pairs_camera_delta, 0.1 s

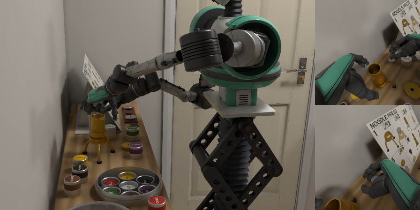R -210 18 1580, -65 72 -25, -55 -22 80, 18, tips 15 30 124, 24 63 125, 6 63 125, -10 40 66, -21 39 60. L -191 29 1437, -2 80 60, 92 25 -31, 81, tips 15 2 125, 24 -95 126, 6 -95 125, -10 -40 66, -21 -39 60. Base. Camera 633, 2 -96 -30

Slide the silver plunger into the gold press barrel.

R: position x=-19 y=-19 z=+14 rotation rx=+1.3 ry=+9.4 rz=+1.8 grip=+1 thumb thumb_x=+0 thumb_y=+0 thumb_z=+0 index index_x=+0 index_y=+0 index_z=+0 middle middle_x=+0 middle_y=+0 middle_z=+1 ring ring_x=+0 ring_y=-1 ring_z=+0 little little_x=+0 little_y=+1 little_z=+0 | L: position x=+6 y=+8 z=-10 rotation rx=+6.6 ry=-6.6 rz=-3.5 grip=+1 thumb thumb_x=+0 thumb_y=+0 thumb_z=+0 index index_x=+0 index_y=+0 index_z=+0 middle middle_x=+0 middle_y=+0 middle_z=+0 ring ring_x=+0 ring_y=+0 ring_z=+0 little little_x=+1 little_y=+0 little_z=-1 | base forward=+0 left=+0 turn_left=+0.0
